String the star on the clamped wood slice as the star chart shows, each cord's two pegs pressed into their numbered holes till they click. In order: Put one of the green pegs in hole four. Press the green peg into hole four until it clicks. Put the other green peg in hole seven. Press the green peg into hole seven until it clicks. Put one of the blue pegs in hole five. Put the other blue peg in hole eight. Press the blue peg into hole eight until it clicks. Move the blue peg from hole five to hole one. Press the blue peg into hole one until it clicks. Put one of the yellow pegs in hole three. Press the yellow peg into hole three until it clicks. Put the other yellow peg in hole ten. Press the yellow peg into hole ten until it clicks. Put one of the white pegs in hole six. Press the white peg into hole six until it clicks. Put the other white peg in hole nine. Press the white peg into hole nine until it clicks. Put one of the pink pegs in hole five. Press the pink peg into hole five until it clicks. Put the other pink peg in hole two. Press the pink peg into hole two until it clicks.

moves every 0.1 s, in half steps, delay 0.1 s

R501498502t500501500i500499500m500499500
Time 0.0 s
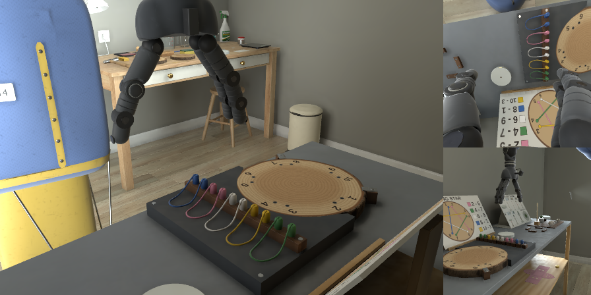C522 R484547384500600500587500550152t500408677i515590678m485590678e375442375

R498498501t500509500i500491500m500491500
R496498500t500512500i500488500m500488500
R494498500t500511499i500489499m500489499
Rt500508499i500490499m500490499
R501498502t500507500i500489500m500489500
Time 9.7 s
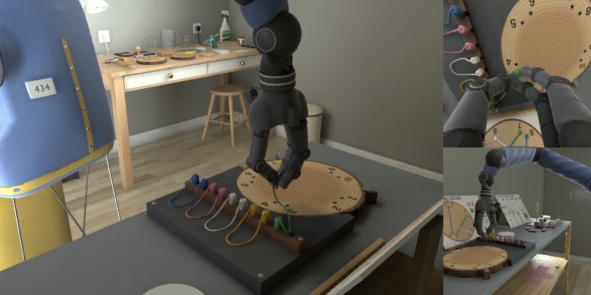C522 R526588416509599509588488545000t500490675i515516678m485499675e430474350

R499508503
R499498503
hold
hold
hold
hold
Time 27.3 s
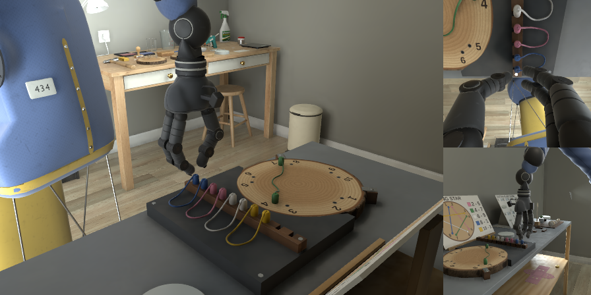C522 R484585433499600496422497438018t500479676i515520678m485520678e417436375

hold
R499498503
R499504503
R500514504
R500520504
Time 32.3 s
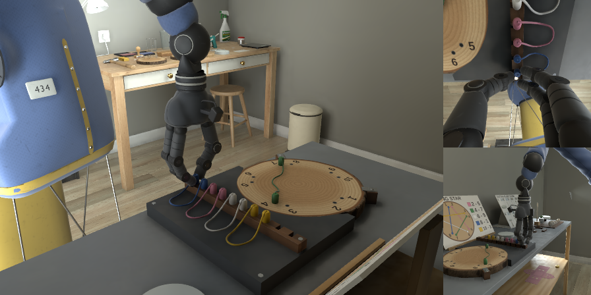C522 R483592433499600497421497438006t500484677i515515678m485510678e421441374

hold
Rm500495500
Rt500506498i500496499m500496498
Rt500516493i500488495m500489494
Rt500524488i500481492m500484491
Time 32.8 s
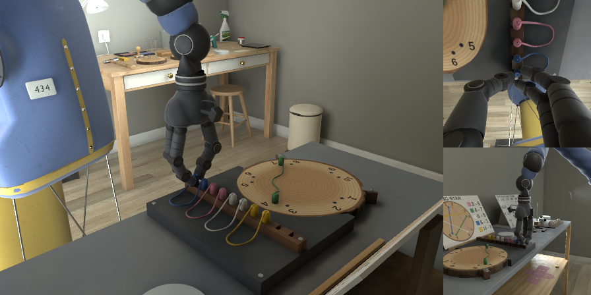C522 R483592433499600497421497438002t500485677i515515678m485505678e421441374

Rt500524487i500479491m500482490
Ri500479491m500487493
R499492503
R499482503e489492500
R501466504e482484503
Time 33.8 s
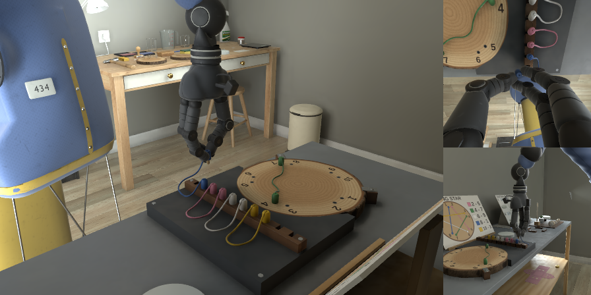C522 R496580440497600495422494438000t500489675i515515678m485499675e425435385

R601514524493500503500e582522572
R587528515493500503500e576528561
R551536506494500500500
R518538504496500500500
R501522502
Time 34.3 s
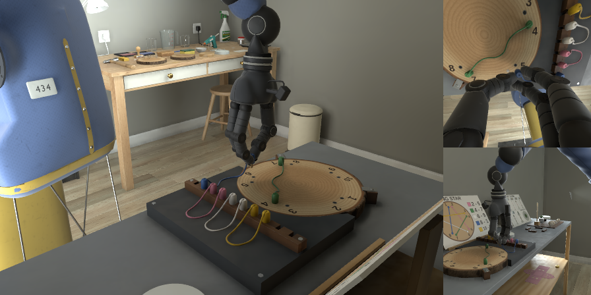C522 R514588444493599489422488439000t500489675i515515678m485499675e442441399

hold
hold
R499500503
hold
hold
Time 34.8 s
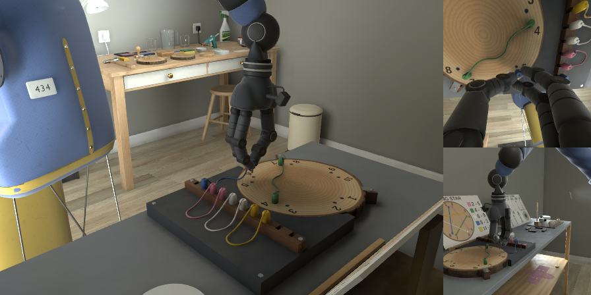C522 R514589444493599489422488439000t500489675i515515678m485499675e443442399

R500508500497500497500
R500518500496498495500
R500522500
R501518502
R501512502
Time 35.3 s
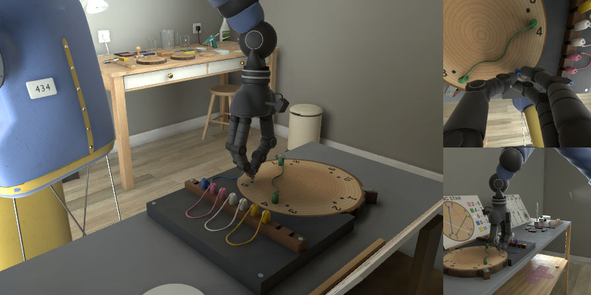C522 R515594443496599488422489438000t500489675i515515678m485499675e445444399

R499508503
hold
hold
hold
R501502502
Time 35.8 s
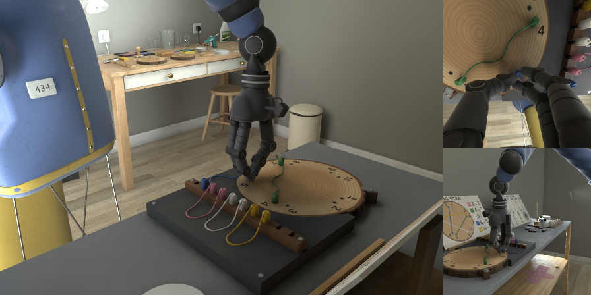C522 R514595443496599487422489438000t500489675i515515678m485499675e446445399

R501504502
R501504502
R501506502
hold
hold
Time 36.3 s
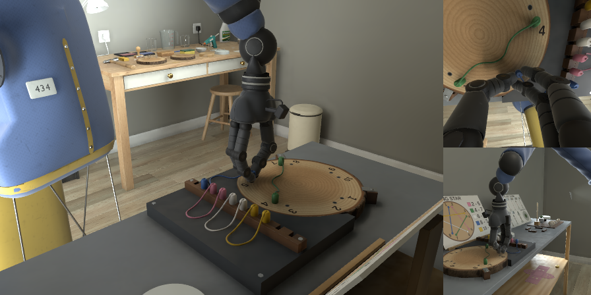C522 R515596443496599487422489438000t500490674i515515678m485499675e446445399

hold
R498500501t500511495i500489496m500494497
R498498501t500501500i500499500m500499500
Rt500499500i500501500m500501500
R498498501t500497500i500502500m500503500
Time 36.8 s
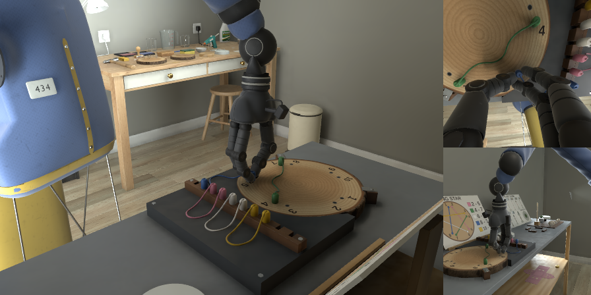C522 R515596443496599487422489438000t500488675i515517679m485500675e446445399

Rt500497499i500503499m500504499
R499490503t500493500i500506499m500512501
R499468503t500491501i500505500m500515502
R491444499502502499500t500493502i500501500m500514503e467470497
R458436479504506499500t500498501i500498500m500509502
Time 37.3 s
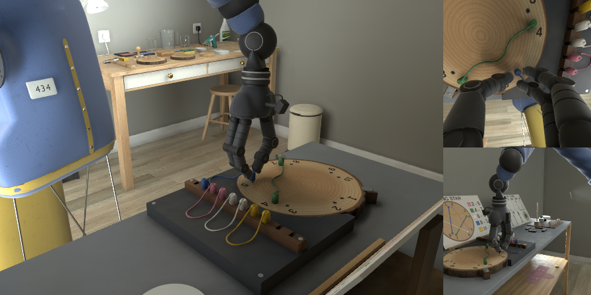C522 R514590443496599488422489439017t500479676i515522678m485514676e442441398

R424442456506510498500t500500501m500505501
R404466442507512497500m500503501
R404492442507512497500
R424510458508512499500e444526406
R455518476506512500500e473544416
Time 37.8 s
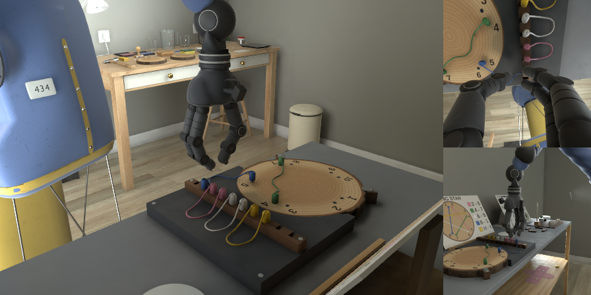C522 R493582430499600494416496446018t500479677i515520678m485519678e422437380

R480514492504508500500e494536449
Re502516482
hold
hold
R498498501
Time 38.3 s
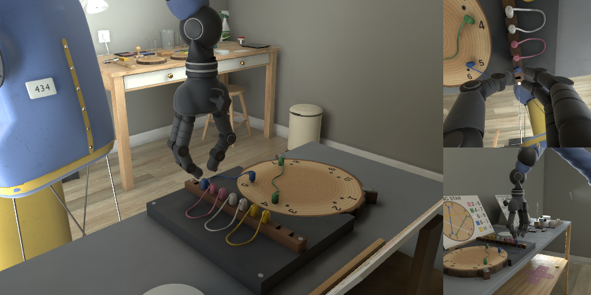C522 R489585428499600497414497450018t500479677i515520678m485519678e418442368

hold
hold
R498498501
hold
hold
hold
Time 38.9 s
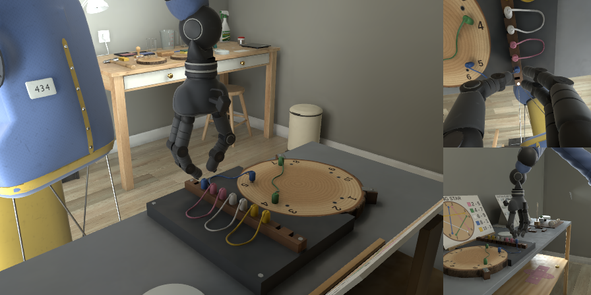C522 R489585428499600497414497450018t500479677i515520678m485519678e418443368

R499508503
R500518504498500501500
R500522504
R501520504t500504500i500497500m500496500
R499516503t500505500i500496500m500495500
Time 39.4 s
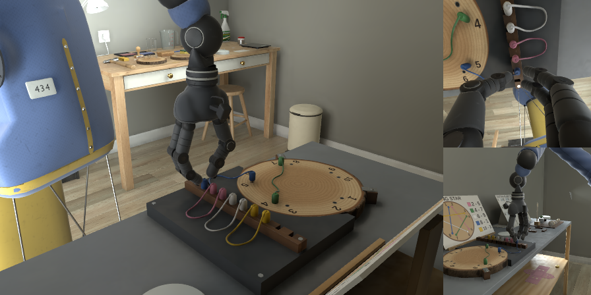C522 R489590428498600497414497450017t500479677i515520678m485519678e421445368

R498512501t500505500i500496500m500495500
R499506503t500505500i500496500m500495500
Rt500505500i500496500m500495500
Rt500505500i500496500m500495500
Rt500499500i500501500m500495500
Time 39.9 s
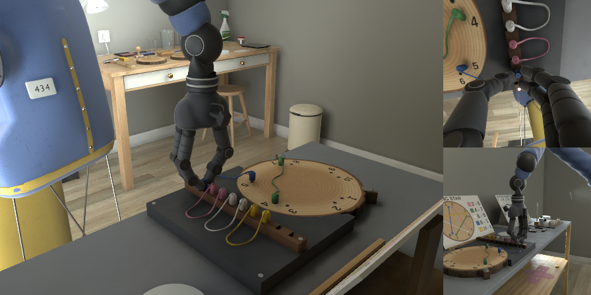C522 R489592428498600497414497450005t500486677i515516678m485511678e422446368

Rm500495500
Rt500499499m500495500
Rm500494500
Rt500506498i500496499m500497499
Rt500515494i500488496m500491495
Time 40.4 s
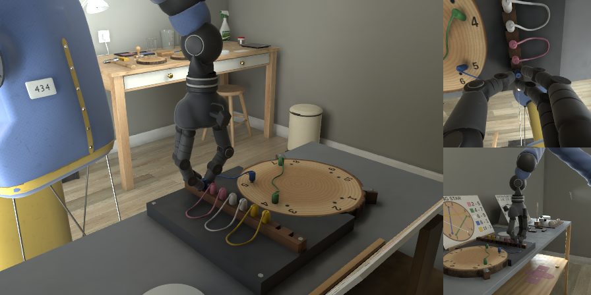C522 R489592428498600497414497450002t500485676i515517678m485504678e422446368

Rt500524489i500481492m500485491
Rt500524487i500479491m500485491
hold
Rt500522488
hold
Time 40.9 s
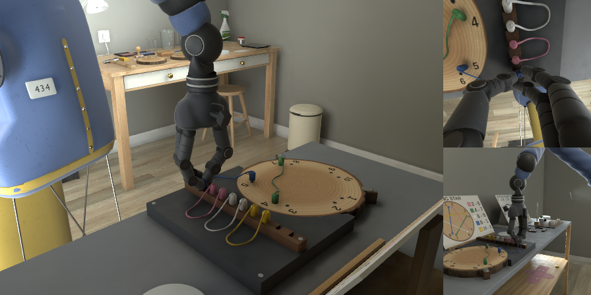C522 R489592428498600497414497450000t500490675i515516678m485500675e422446368

hold
R499496503
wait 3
Rt500519490i500481492m500490495
Rt500507496i500490496m500502499
Rt500494500i500500499m500515502
Rt500489502i500503500m500516503
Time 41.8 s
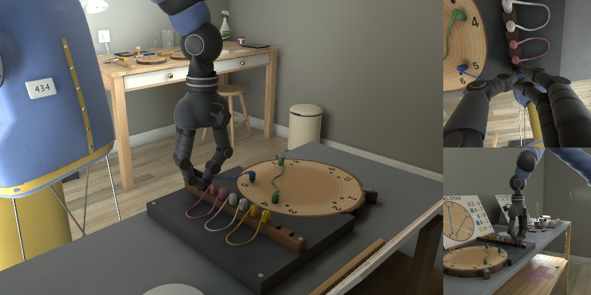C522 R489591428498600497414497450000t500490675i515517678m485502675e422446368

R500496504t500488502i500503500m500516503
R500494504t500491502
R499488503t500497500
R499482503m500502500
R499478503t500502500
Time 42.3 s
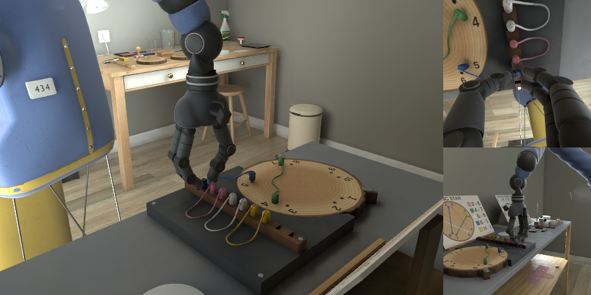C522 R489590428498600497414497450019t500477677i515520678m485519678e421445368

R499476503t500501500e488490502
R499484503e492492501
Re497500499
hold
hold
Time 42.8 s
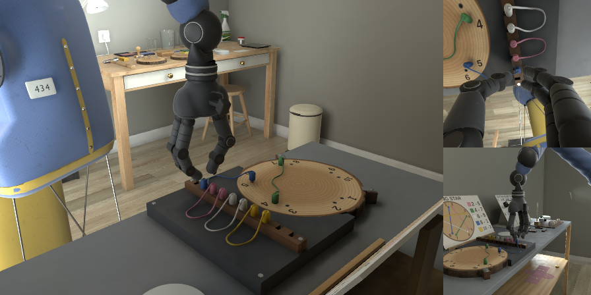C522 R489587428498600497414497450018t500479677i515520678m485519678e419443368

R499504503
R497512503
R499516503
R499514503t500504500i500496500m500496500
R499512503t500505500i500495500m500495500
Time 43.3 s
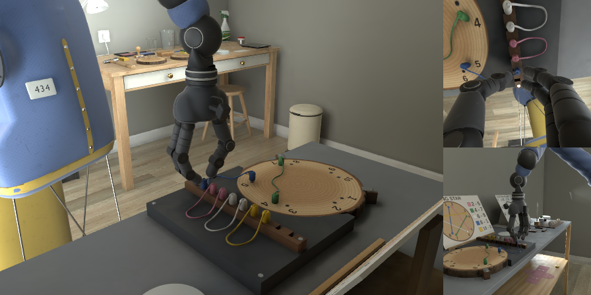C522 R489589428498600497414497450018t500479677i515520678m485519678e421445368

R499508503t500505500i500495500
R499504503t500505500i500495500m500495500
Rt500505500i500495500m500495500
Rt500499500i500499500m500495500
Rt500499500i500500499m500495500
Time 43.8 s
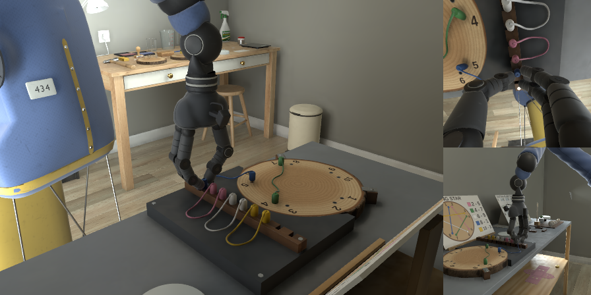C522 R489591428498600497414497450006t500485677i515515679m485513678e422446368

Rm500495500
Rm500495500
Rm500495500
Rt500505498i500497499m500497499
Rt500515494i500489496m500491495
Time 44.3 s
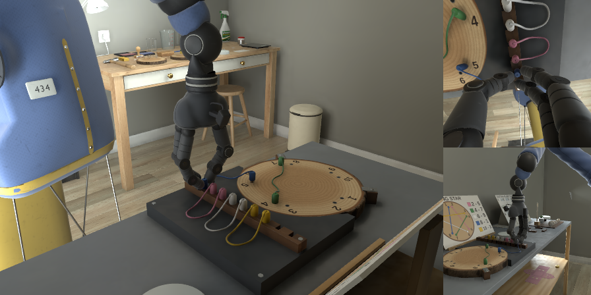C522 R489591428498600497414497450004t500483677i515515678m485505678e422446368

Rt500523489i500482493m500485492
Rt500524487i500479491m500484491
Rt500522488m500487493
R499496503
R499490503
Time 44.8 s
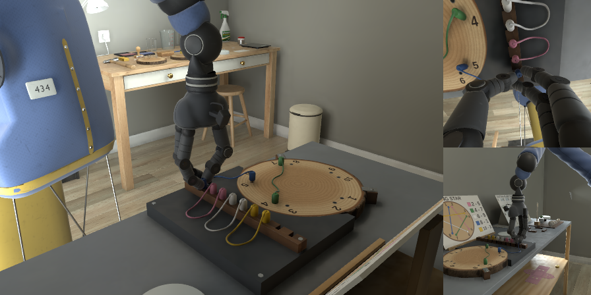C522 R489591428498600497414497450000t500489675i515515678m485499675e422446368

R499480503
R500462504e480482503
R503442507501504502500e474472510
R516416513501518502500e473466519
R529396521499534503500e478462527
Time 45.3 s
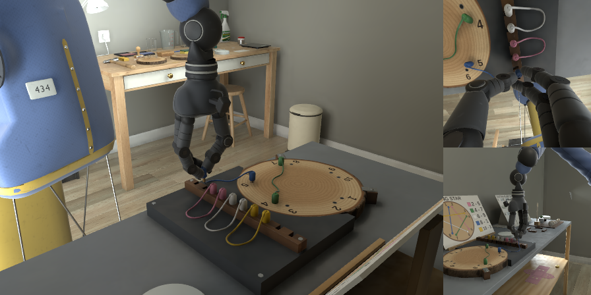C522 R489581429498600497412497452000t500489675i515515678m485499675e416440370

R543386531499554503500e493466539
R558390540497570503500
R576416555498574505500
R596444569498576505500
R606478574500576504500e596526569
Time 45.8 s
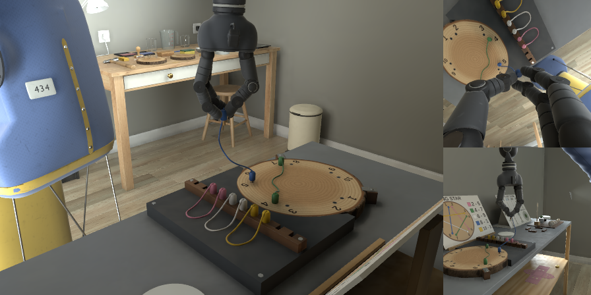C522 R505555439494600498401494508000t500489675i515515678m485499675e424435385

R609500575499576503500
R604524572499576503500
R598546568501576502500
R583576557503576501500
R565598542503576501500e585602494
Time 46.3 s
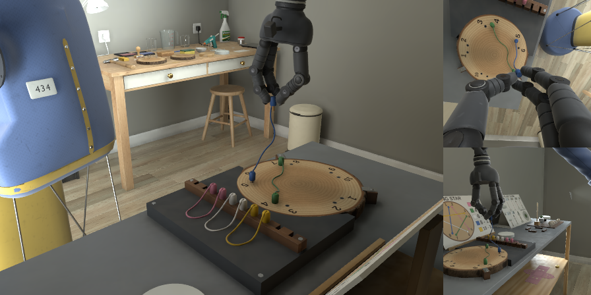C522 R534560458490599504431490572000t500489675i515515678m485499675e451452397

R545608528503576501500e567604475
R529606519503574501500e553606459
R516584509502558499500e533588458
R505558502502540499500e519562465
R499530503502522499500
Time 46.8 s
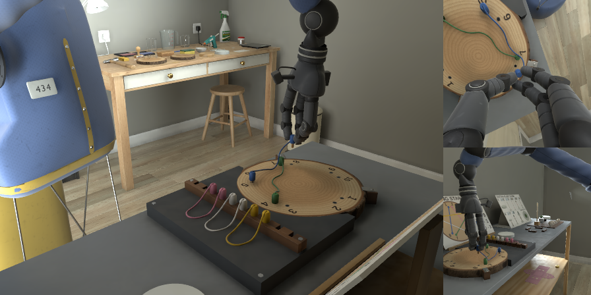C522 R544584463492599511484488598000t500489675i515515678m485499675e463472391

hold
hold
hold
hold
hold
hold
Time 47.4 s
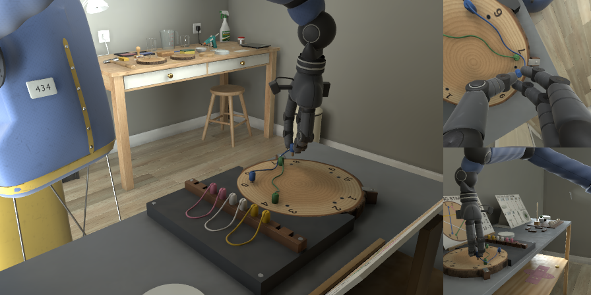C522 R544588463494599512493487599000t500489675i515515678m485499675e463476388

R501500502
hold
hold
hold
R496508501
R494518500503500501500
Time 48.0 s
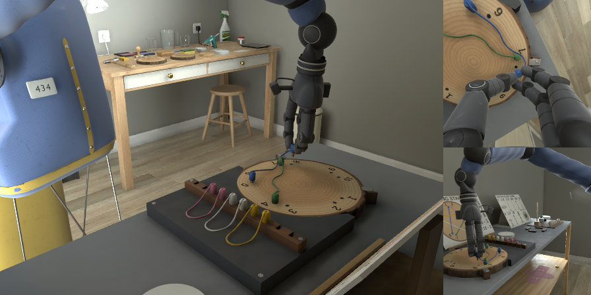C522 R544589463494599512493487599000t500489675i515515678m485499675e463476388

R496520501
R499514503
R499510503
R499508503
R499504503
